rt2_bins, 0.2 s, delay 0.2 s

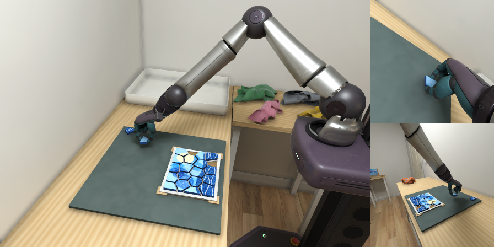R 677 -67 54, 3 0 -100, 100 -9 3, 12, tips 15 27 124, 15 64 125, 7 44 71, -10 40 63, -21 39 57. Base. Camera 401 736 659, 12 -84 -53, -98 -18 5

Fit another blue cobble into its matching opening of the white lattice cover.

0 96 128 129 131 135 64 255 128 128 128 128 128 128 128 128 128 128 129 127 128 129 128 128 128 128
